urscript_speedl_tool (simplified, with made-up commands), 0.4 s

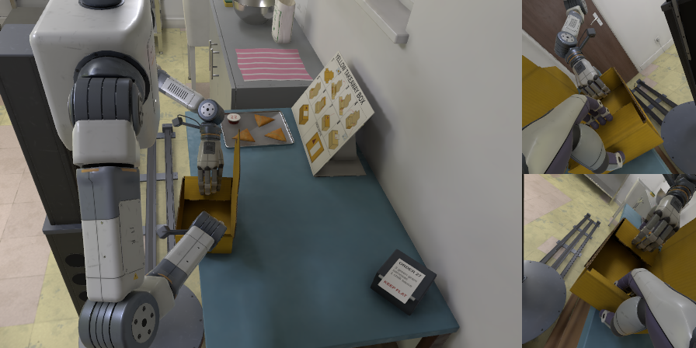R -87 942 730, 0 100 0, -7 0 100, 4, tips 16 38 123, 20 56 125, 5 57 124, -13 57 121, -27 56 109. L -102 897 935, 1 98 -20, -5 20 98, 53, tips 15 -13 124, 21 -80 125, 4 -81 125, -13 -80 122, -27 -83 111. Base. Camera 1761, 5 67 74, 100 -8 0

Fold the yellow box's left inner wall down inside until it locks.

right: speedl(in_tool([0.000, 0.000, 0.000, 0.00, 0.00, 0.00]), a=5)
right: rq_move(255)
right: set_thumb([0.000, 0.000, 0.000])
right: set_index([0.000, 0.000, 0.000])
right: set_middle([0.000, 0.000, 0.000])
right: set_ring([0.000, 0.000, 0.000])
right: set_little([0.000, 0.000, 0.000])
left: speedl(in_tool([0.000, 0.015, 0.044, -0.26, -0.01, 0.00]), a=5)
left: rq_move(134)
left: set_thumb([0.000, -0.014, 0.000])
left: set_index([0.001, 0.011, 0.000])
left: set_middle([0.000, 0.003, 0.000])
left: set_ring([0.000, 0.015, 0.000])
left: set_little([0.000, -0.008, -0.002])
set_base([0.000, 0.000, 0.000])
